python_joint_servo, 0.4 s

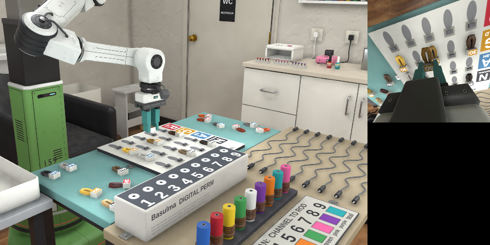R joints 67 74 -128 137 50 -79 -95, 643 -14 75, 0 0 -100, 9 100 0, 24. Torso joints 531. Base. Camera 1502 -888 494, -60 73 -31, 77 64 2
arm.servo_j([1.167, 1.290, -2.233, 2.395, 0.878, -1.374, -1.653])
arm.gripper.move(0.024)
torso.move(0.531)
base.move(0.000, 0.000, 0.000)

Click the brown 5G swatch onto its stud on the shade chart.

arm.servo_j([0.954, 1.190, -2.210, 2.281, 0.855, -1.395, -1.617])
arm.gripper.move(0.000)
